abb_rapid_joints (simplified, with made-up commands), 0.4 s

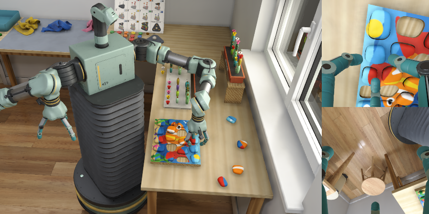R joints 109 80 -78 136 -117 138 108, 279 -359 262, 0 0 -100, 17 99 0, 142, tips 0 -82 147, 71 41 147, -71 41 147. L joints 84 37 -89 92 -129 106 -68, 537 202 79, 0 0 -100, 1 -100 0, 49, tips 0 33 146, 28 -16 146, -28 -16 146. Torso joints 321. Base. Camera 1298 -611 1181, -61 48 -63, 60 80 2
T_ROB_R: MoveAbsJ [109.3,80.3,-78.2,136.5,-117.5,138.4,107.7], v10, fine, tool0;
T_ROB_R: g_MoveTo 142.1;
T_ROB_R: Set_thumb [0.0,-81.8,146.7];
T_ROB_R: Set_index [70.7,40.8,146.7];
T_ROB_R: Set_middle [-70.7,40.8,146.7];
T_ROB_L: MoveAbsJ [83.8,36.9,-88.9,91.9,-129.0,105.8,-68.1], v10, fine, tool0;
T_ROB_L: g_MoveTo 48.8;
T_ROB_L: Set_thumb [0.0,32.7,146.1];
T_ROB_L: Set_index [28.1,-16.2,145.9];
T_ROB_L: Set_middle [-28.0,-15.7,146.0];
Set_torso [320.7];
Set_base [0.0,0.0,0.0];

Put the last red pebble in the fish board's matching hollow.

T_ROB_L: MoveAbsJ [85.7,37.0,-89.0,92.3,-128.0,107.4,-68.7], v50, fine, tool0;
T_ROB_L: g_MoveTo 50.8;
T_ROB_L: Set_thumb [0.0,33.9,147.1];
T_ROB_L: Set_index [28.7,-16.9,146.9];
T_ROB_L: Set_middle [-28.6,-16.5,146.9];
Set_base [0.1,0.1,0.0];
